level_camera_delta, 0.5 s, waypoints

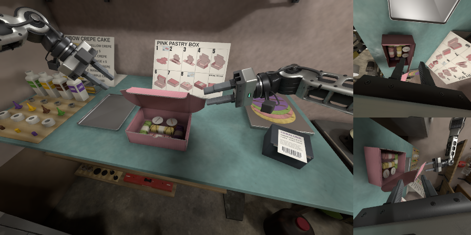R 100 224 352, -94 31 11, -33 -90 -29, 46. L -247 219 442, 55 81 18, 19 -34 92, 36. Base. Camera 439, 0 66 75, 100 0 0

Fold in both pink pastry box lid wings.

R530497511581456433494 L511500503501498499498 B500500500
